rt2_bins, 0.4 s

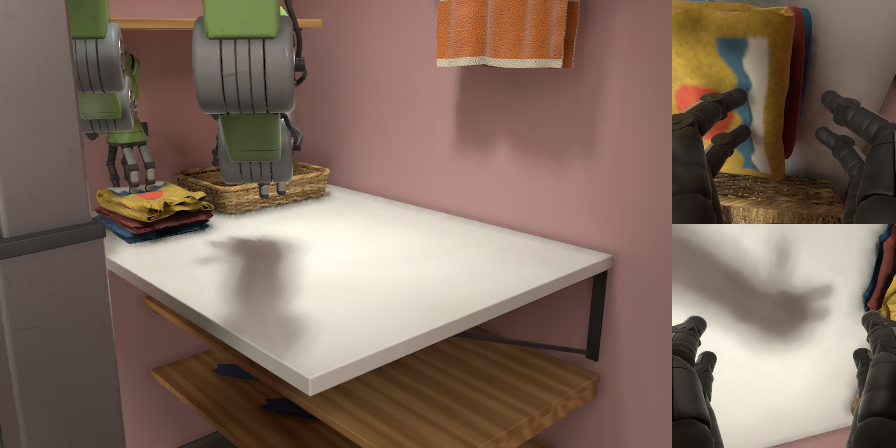R 342 176 954, 1 23 -97, 2 97 23, 126, tips 18 -74 147, 18 74 147, -18 74 147, -18 -74 147. L 317 575 874, 0 -6 -100, 2 100 -6, 61, tips 18 39 147, 18 -39 147, -18 -39 147, -18 39 146. Base. Camera -351 -797 1193, 66 70 -27, 73 -68 -1

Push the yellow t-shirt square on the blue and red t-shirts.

0 138 71 131 119 128 130 0 128 128 128 128 128 128 128 128 128 128 128 128 129 133 130 128 128 128 130 128 128 128 128 128 128 128 128 128 128 128 128 128 128 128
